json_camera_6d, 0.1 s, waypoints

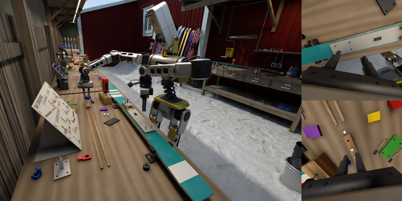R -526 -38 1196, -6 93 35, -96 4 -28, 21. L -37 36 850, -6 93 35, 1 -35 94, 65. Base. Camera 515, 6 -93 -36
{"right": {"position": [-0.526, -0.038, 1.196], "rotation": [0.274, 0.357, -0.893, -0.960, 0.044, -0.277], "gripper": 0.021}, "left": {"position": [-0.037, 0.036, 0.850], "rotation": [-0.998, -0.059, -0.016, 0.005, -0.354, 0.935], "gripper": 0.065}, "base": [0.000, 0.000, 0.000]}

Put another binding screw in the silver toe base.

{"right": {"position": [-0.529, -0.019, 1.199], "rotation": [0.279, 0.358, -0.891, -0.959, 0.046, -0.281], "gripper": 0.021}, "left": {"position": [-0.038, 0.036, 0.850], "rotation": [-0.998, -0.059, -0.014, 0.007, -0.352, 0.936], "gripper": 0.065}, "base": [0.000, 0.000, 0.000]}
